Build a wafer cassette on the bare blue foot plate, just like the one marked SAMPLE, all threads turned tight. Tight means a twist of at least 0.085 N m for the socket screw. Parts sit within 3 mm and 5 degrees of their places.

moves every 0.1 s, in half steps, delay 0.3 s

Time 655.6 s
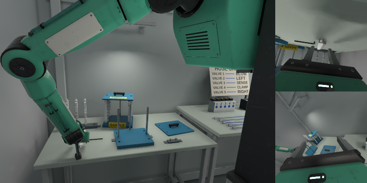C513 R649516496417517553556532577110e682537380 L426619453484559579402500480048e427506364

L502506499
L502502499
hold
hold
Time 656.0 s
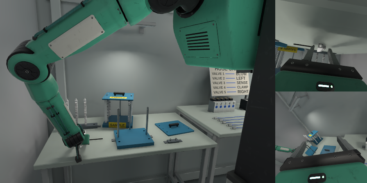C513 R649516496417517553556532577110e682537380 L426622453484559579402500480048e428508366

L500498497500500500460
L500498497500500500460
L502498499500500500460
L500498500500500500474
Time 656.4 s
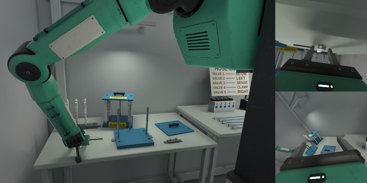C513 R649516496417517553556532577110e682537380 L426622453484559579402500480043e428508366

hold
hold
L502498499
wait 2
L502492499
L502486499
L502476499
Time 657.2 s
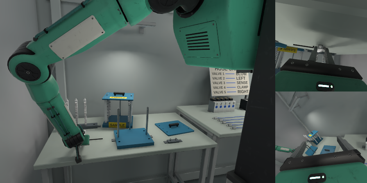C513 R649516496417517553556532577110e682537380 L426622453484559579402500480026e428508366

L502466499500500500500
L506452500497500500500
L511440504493500498500
L518424509486500496500
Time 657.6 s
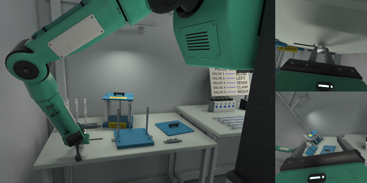C513 R649516496417517553556532577110e682537380 L426619453484559579402500480026e426505364

L525412511481500496500e467416510
L532402513478500495500
L532398513476500494500e472404516
L532396513476500494500e480416507
